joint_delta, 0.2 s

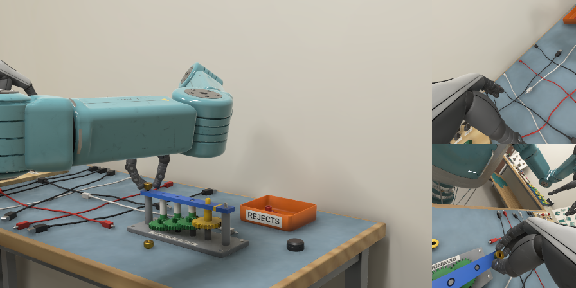R joints 98 17 -78 64 118 -88 -75, 535 -46 98, 0 1 -100, -53 85 1, 14, tips 15 32 125, 24 62 126, 7 60 125. L joints 79 63 -33 129 72 -105 51, 460 292 206, 0 0 -100, -100 0 0, 96, tips 15 12 123, 21 -106 124, 4 -106 125. Torso joints 223. Base. Camera -269 -860 375, 77 61 -17, 62 -78 -1

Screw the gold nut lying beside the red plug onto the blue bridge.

R508444503410500408372495t500506500i500499500m500501500 L501499500500500499501500 B500500500
